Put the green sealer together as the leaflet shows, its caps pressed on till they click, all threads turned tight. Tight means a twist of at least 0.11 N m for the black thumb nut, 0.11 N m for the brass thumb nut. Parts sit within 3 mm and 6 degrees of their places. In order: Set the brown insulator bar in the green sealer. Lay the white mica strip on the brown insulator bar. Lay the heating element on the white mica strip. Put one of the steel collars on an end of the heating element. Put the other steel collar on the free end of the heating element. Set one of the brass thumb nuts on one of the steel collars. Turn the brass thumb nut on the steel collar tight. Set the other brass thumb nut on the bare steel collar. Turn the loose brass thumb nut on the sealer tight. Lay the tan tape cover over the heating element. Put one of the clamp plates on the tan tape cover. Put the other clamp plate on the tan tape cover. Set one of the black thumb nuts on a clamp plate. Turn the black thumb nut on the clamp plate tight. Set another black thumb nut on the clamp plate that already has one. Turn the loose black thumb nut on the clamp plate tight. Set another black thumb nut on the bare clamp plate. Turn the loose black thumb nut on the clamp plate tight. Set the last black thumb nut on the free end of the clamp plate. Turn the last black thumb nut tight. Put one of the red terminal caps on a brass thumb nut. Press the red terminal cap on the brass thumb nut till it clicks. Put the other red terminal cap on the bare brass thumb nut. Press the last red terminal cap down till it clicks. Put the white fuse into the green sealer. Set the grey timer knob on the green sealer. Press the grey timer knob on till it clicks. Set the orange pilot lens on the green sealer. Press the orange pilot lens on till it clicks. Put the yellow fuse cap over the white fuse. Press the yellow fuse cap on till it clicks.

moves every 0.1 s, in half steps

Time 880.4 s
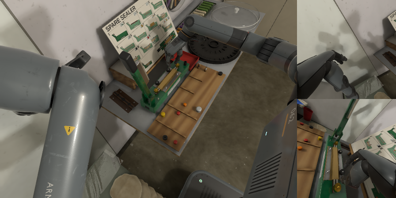C556 R526672426495600497409494460013t517526623i525567625m506544567r487542559e611622380 L439588305500600501585500447096t517513622i529394623m506393625r482393621e466584212

R615488498500484500500t500498500i500502500m500499507r500499505
R624510500500472500500m500500506r500499505
R624524500500464500500i500501500r500499505
R622536500501456499500
R619542500501448499500
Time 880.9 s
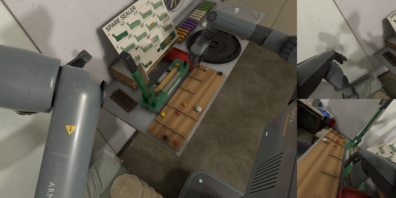C556 R560678426496600498426496433015t517525623i526569625m506544574r487541566e628618377 L440588305500600501585500447096t517513622i529394623m506393625r482393621e466584212

R616546500501440499500m500500501
R612548498503436497500
R603548498503436497500
R589544498503438497500
R569534498503448497500
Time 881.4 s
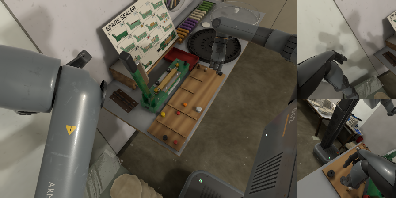C556 R587689425498600499474499403015t517525623i526569625m506544575r487541566e630617377 L440588305500600501585501447096t517513622i529394623m506393625r482393621e466584212

R549524498501462499500
R528516500500478497500
R514508500500490497500
hold
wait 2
R500500500
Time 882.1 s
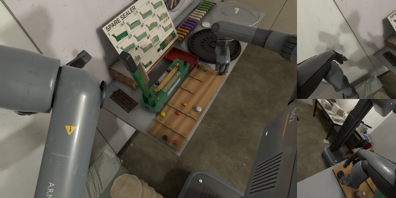C556 R593692425500600500489500401015t517525623i526569625m506544575r487541566e629617377 L440588305500600501585500447096t517513622i529394623m506393625r482393621e466584212

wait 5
R499498499
hold
hold
hold
R499508499501500501500
R499516499
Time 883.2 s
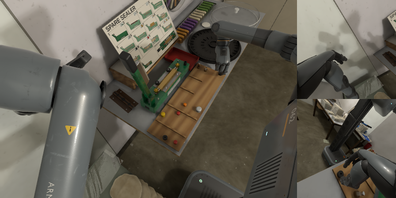C556 R592693425499600500488500401015t517525623i526569625m506544575r487541566e629617377 L440588305500600501585500447096t517513622i529394623m506393625r482393621e466584212

R499520499503500500500
R499520499
R500516500
R500510500t500502500i500497500 L500500500
Rt500504500i499495500
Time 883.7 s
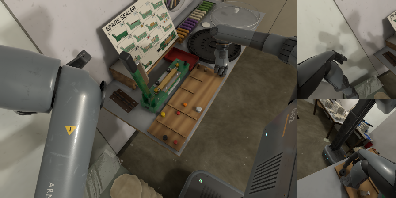C556 R592697425500600501488501401015t517525623i525568625m506544575r487541566e628619377 L440588305500600501585500447096t517513622i529394623m506393625r482393621e466584212

hold
Rt500503501i499494500
Rt500503501i499494500
Rt500503500i499493499
Rt500506500i499492499
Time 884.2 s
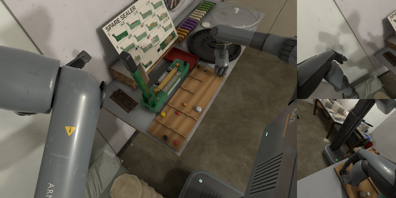C556 R592697425500600501488501401008t517529624i525564626m506544575r487541566e628619377 L440588305500600501585501447096t517513622i529394623m506393625r482393621e466584212

Rt501505498i500494498
Rt501509497i499489496m500500497r500500498
Rt502514495i499485494r500500497
R501494501i499485495m500500497
R497482500m500500497r500500497
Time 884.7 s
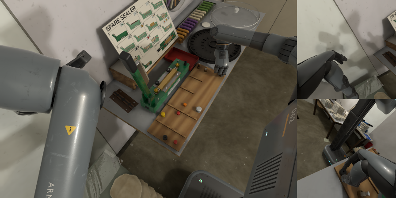C556 R592697425500600501488501401005t515531623i525562625m506544572r487541564e628619377 L440588305500600501585500447096t517513622i529394623m506393625r482393621e466584212

R483472497t503509498i499490497m500500497r500500497e506484506
R463468494t503505499i499493498m500500497
R435466492500504500500m500500497r500500497
R412468489500510500500m500500497
R401470486499514501500m500500497r500501498
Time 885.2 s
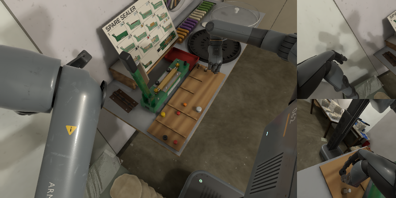C556 R579689423500600501485501401006t516530623i525562625m506544568r487541560e626617378 L440588305500600501585501447096t517513622i529394623m506393625r482393621e466584212

R400472487499520501500
R402474487500526500500
R405474487500530500500
R411478487500532500500
R415480489501534501500i499493498m500501500
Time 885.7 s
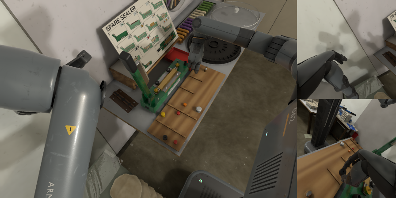C556 R552682420500600501461501408007t517530623i525562625m506544566r487542559e616620380 L440588305500600501585501447096t517513622i529394623m506393625r482393621e466584212

R424482489501536501500t501508498
R431484490499536501500t501510498i499491497m500501499r500501499
R438488492499534501500t502511498i499489497r500501498
R445492493501532501500t502506499i500493498
R458494494501526501500
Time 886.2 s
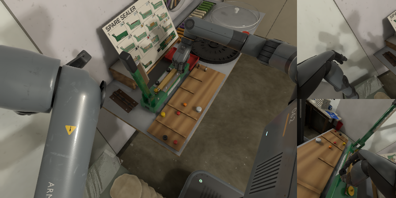C556 R533678418500600501433501425007t516530624i525562625m506545565r486543557e611624379 L440588305500600501585500447096t517513622i529394623m506393625r482393621e466584212

R470498496500518500500r500500501
R482500496500510500500
R493500499501506501500m500500501
R500502500
hold
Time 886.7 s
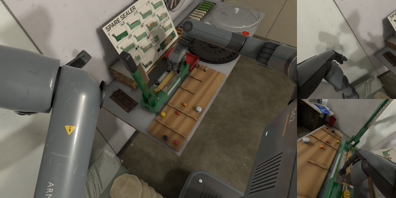C556 R529678417500600501426501433007t516530624i525562625m506545565r486543558e611625379 L439588305500600501585500447096t517513622i529394623m506393625r482393621e466584212

hold
R500500500
hold
R499500499
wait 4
R501500501
R503500500
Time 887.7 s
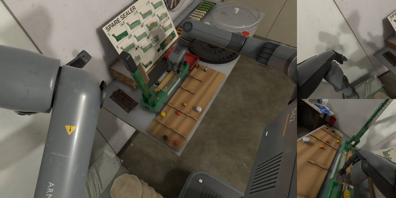C556 R529678417500600501426501433007t516530624i525562625m506545566r486543558e611625379 L440588305500600501585500447096t517513622i529394623m506393625r482393621e466584212

R503498500
hold
hold
hold
R499504501
R494508503
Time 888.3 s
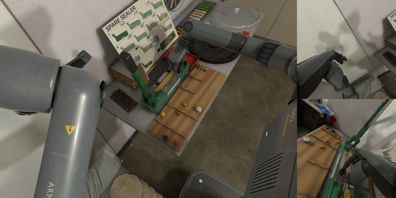C556 R529678417500600501426501433007t516530624i525562625m506545566r486543558e611625379 L440588305500600501585500447096t517513622i529394623m506393625r482393621e466584212

R496510501497500500500
R499512501
R500514500500500500500
R501510499
R501508499
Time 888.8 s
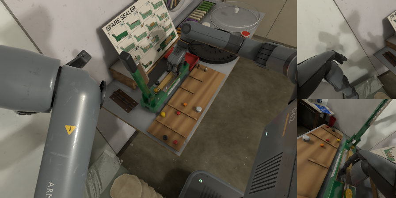C556 R528681418500600500426500433007t516530624i525562625m506545566r486543558e609626378 L439588305500600501585500447096t517513622i529394623m506393625r482393621e466584212

R500506500t501505499i500495499
Rt500502500i500498500
R500500500t500499500i500501500
Rt500499500
Rt500498500i500502500
Rt500497500i500502500
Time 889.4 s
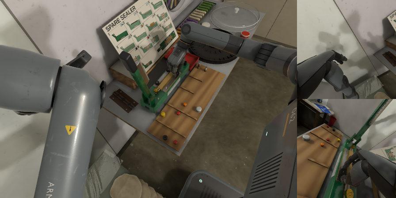C556 R528682417500600500426500433010t516528624i525564626m506545566r486543558e609626378 L440588305500600501585500447096t517513622i529394623m506393625r482393621e466584212

Rt500495500i500506500m500500501r500499501
Rt500496500i500504500m500499505r500499504
Ri500503499m500500506r500498506
Rt501500499m500500506r500499506
R500500503t501500500m500500505r500499504
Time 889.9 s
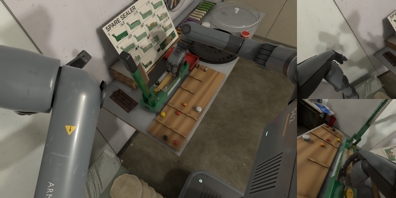C556 R528682418500600500426500433016t516524624i525569625m506544572r487541564e609626378 L440588305500600501585500447096t517513622i529394623m506393625r482393621e466584212

R497502517499500501500r500500503
R493504521497500503500
R483502500494500503500r500500501
R482500473
R506500460497500503500i500501501
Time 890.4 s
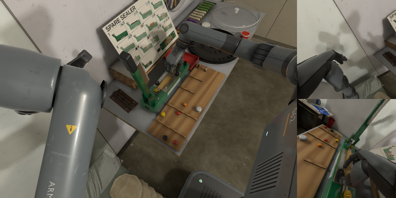C556 R526682417498600497426497433017t517522624i525569625m506544575r487540567e606626378 L440588305500600501585501447096t517513622i529394623m506393625r482393621e466584212

R537502466497500503500t499502499e557504489 L499500499
R545502494496500501500
R530500524t503505499
R490498538t501502500
R459500533500500500500t500500501
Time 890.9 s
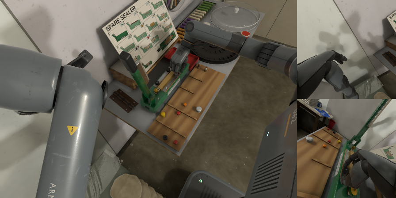C556 R530682419497600495426494433016t517525623i526572626m506544575r487540567e610625378 L440588305500600501585501447096t517513622i529394623m506393625r482393621e466584212

R453500507t500499500
R472502475t500499500i500496499
R508500460i500501500
R540500466t498501500
R542500494t502504500i500501500
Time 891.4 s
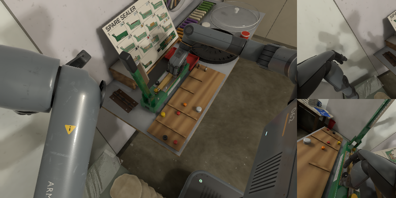C556 R531683414497600496426495433017t516522624i525568625m506544575r487540567e612627377 L440588305500600501585500447096t517513622i529394623m506393625r482393621e466584212

R527500524
R490500538
R459502533t501500500
R453500507
R473500476t500499500
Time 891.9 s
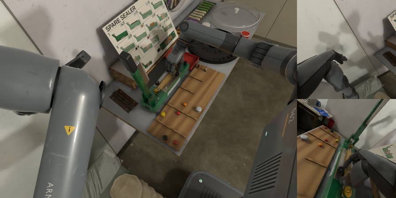C556 R526683419497600495426495433016t519523624i525566624m506544575r487540567e605625379 L439588305500600501585500447096t517513622i529394623m506393625r482393621e466584212

R508500460
R538500465t498502499
R544500493
R527500524
R489500540t501501500
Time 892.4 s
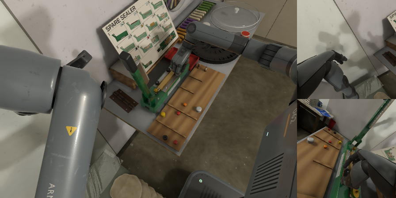C556 R533682417497600496426495433015t516524623i525569625m506544575r487540567e613626377 L440588305500600501585501447096t517513622i529394623m506393625r482393621e466584212

R460502534 L497502503
R453500507 L496502501
R473500476i500496499
R507500459i500501500 L503498500
R537502463
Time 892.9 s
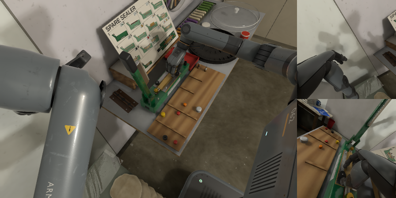C556 R528683415497600496426495433018t515521624i525568624m506544575r487540567e608627378 L439588306500600501585500447096t517513622i529394623m506393625r482393621e466584212

R544502493 L501500499
R528500525t502504500 L501500499
R489500540 L499500499
R459500533t500500501
R453498507t500499500
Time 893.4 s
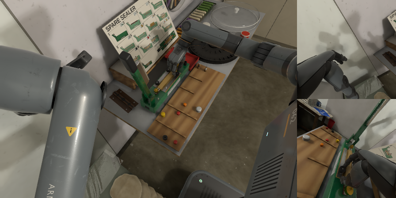C556 R527682420497600495426494433016t517524624i526569625m506544575r487540567e606626379 L440588305500600501585501447096t517513622i529394623m506393625r482393621e466584211

R473500476e501502499 L497502503
R508500460
R540502466t499502500i500502501 L503498500
R544502493
R527500524t502504499
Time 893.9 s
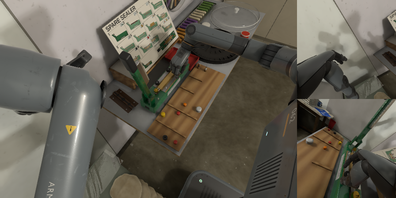C556 R533683415497600496426495433016t517524624i525569625m506544575r487540567e613626377 L440588305500600501585501447096t517513622i529394623m506393625r482393621e466584212

R489500540t501501500
R459500533
R455500506t500499500i500497499
R473500476i500496499
R508500460
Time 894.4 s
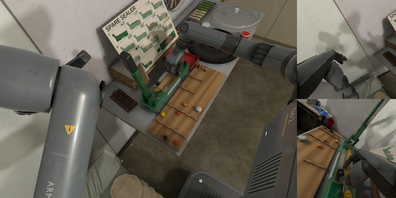C556 R526682417497600496426495433016t517523624i525567625m506544575r487540567e606626379 L439588305500600501585500447096t517513622i529394623m506393625r482393621e466584212

R538502465t498501500i500501500
R544500493
R527500524t502504500
R489500540
R458502534t501500500 L496502501
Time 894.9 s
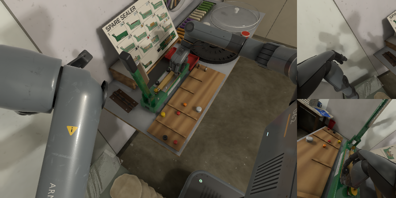C556 R530683419496600495426494433017t517525624i526572625m506544575r487540567e610626378 L440588305500600501585501447096t517513622i529394623m506393625r482393621e466584212

R453500507i500498500
R473500476i500497500
R508498460
R538500465t498502500
R542502494
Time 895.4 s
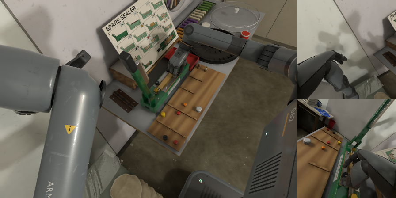C556 R531683414497600496426495433017t516522624i525568625m506544575r487540567e612627377 L439588305500600501585500447096t517513622i529394623m506393625r482393621e466584212

R527500524t501504500
R490500538
R459500533t501500500
R453500507
R473500476
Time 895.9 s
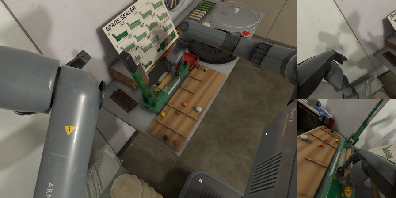C556 R526683419497600495426495433016t518523624i525566625m506544575r487540567e605625379 L439588305500600501585500447096t517513622i529394623m506393625r482393621e466584212

R508500460
R535502465t498501499e558504487
R534502486t501503499
R517500508t502504499
R493500518
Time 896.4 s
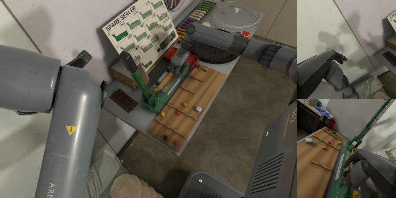C556 R531682415497600496426495433015t516524623i525568625m506544575r487540567e613626377 L440588305500600501585501447096t517513622i529394623m506393625r482393621e466584212

R480500517t501500500
R486500509
R497500503
hold
hold
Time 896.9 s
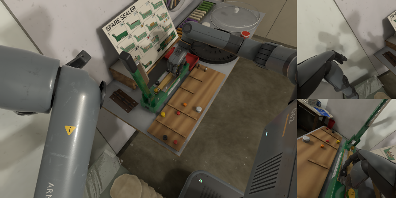C556 R529683417497600496426495433015t517524623i525568625m506544575r487540567e609626378 L440588305500600501585501447096t517513622i529394623m506393625r482393621e466584212

hold
hold
hold
R500500503
R496498516
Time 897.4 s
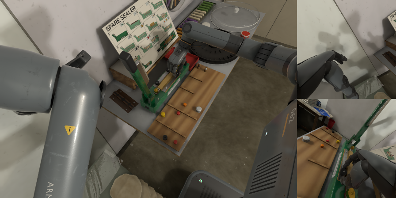C556 R529683418497600496426495433015t517524623i525568625m506544575r487540567e609626378 L439588305500600501585500447096t517513622i529394623m506393625r482393621e466584212

R490498524
R482500504
R479502476
R503500460
R534500463
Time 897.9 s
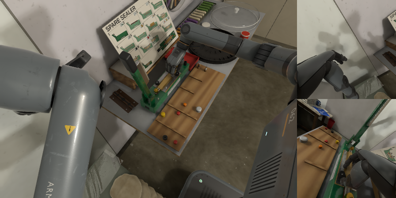C556 R528683415497600496426495433019t515520623i525568625m506544575r487540567e608626378 L439588305500600501585500447096t517513622i529394623m506393625r482393621e466584212

R544500490t501503500
R533500521t502505500
R494500540t501502500
R460500537
R452500509
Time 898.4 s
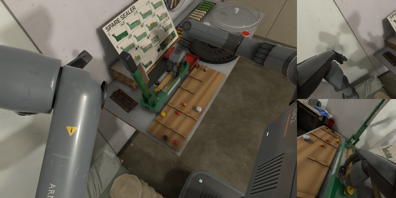C556 R528682420497600495426494433016t517525623i526570625m506544575r487540567e606625379 L440588305500600501585501447096t517513622i529394623m506393625r482393621e466584212

R469502477t500499500i500496499
R506500463t499500500
R535500465t498501500i500502500
R544500490
R531500520t502504500
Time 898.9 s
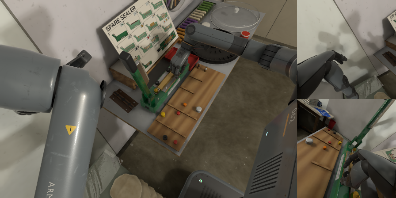C556 R532682415497600496426495433016t516523624i525568625m506544575r487540567e613627377 L440588305500600501585501447096t517513622i529394623m506393625r482393621e466584212

R496500538
R460502537t501501500
R452500509i500498500
R469500477t500499500i500496500
R504500462
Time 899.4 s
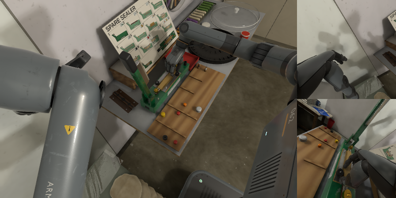C556 R526683417497600496426495433017t517523624i525568625m506544575r487540567e605626379 L439588305500600501585500447096t517513622i529394623m506393625r482393621e466584212

R537502463e559504489
R544502490t501503500
R531500520
R494500540t501502500
R460500537t501500500
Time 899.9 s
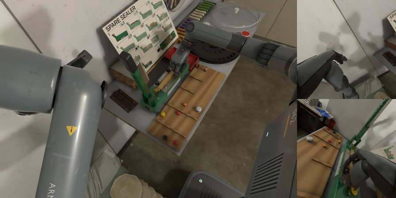C556 R531683419496600495426494433017t517525624i526572626m506544575r487540567e610625378 L440588305500600501585501447096t517513622i529394623m506393625r482393621e466584212

R452500509
R469502477
R504500462i500501500
R535502462t498503499
R544502490i500501500
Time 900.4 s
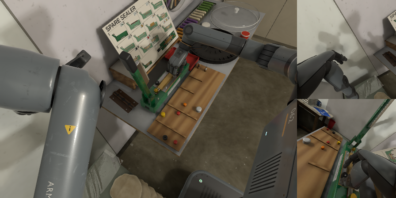C556 R530683414497600496426495433017t515522624i525568625m506544575r487540567e611627377 L439588305500600501585500447096t517513622i529394623m506393625r482393621e466584212

R531500520t502504499
R494500540
R460500537t501500500
R453500510
R470502476i500496499
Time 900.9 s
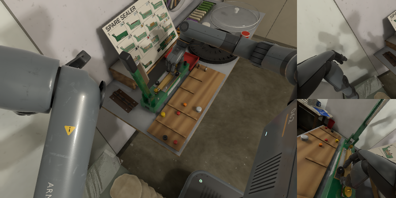C556 R526683419497600495426495433015t518523623i525566624m506544575r487540567e605625379 L439588305500600501585500447096t517513622i529394623m506393625r482393621e466584212

R504500462
R537500463t498501500
R544500490
R530500521t502504500
R494500540 L500500500
